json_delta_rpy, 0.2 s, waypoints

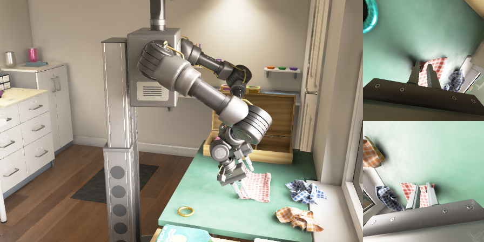R 403 -180 24, 50 -6 -86, -84 18 -50, 17. L 453 49 24, 48 -15 -87, 85 -18 50, 18. Base. Camera 209 -1473 742, -4 95 -31, 100 4 1

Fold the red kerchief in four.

{"right": {"position": {"x": 0.3, "y": 0.0, "z": -0.1}, "rotation": {"roll": 0.0, "pitch": 0.1, "yaw": 0.0}}, "left": {"position": {"x": 0.1, "y": 0.0, "z": 0.0}}, "base": {"forward": -0.2, "left": 0.0, "turn_left": 0.0}}
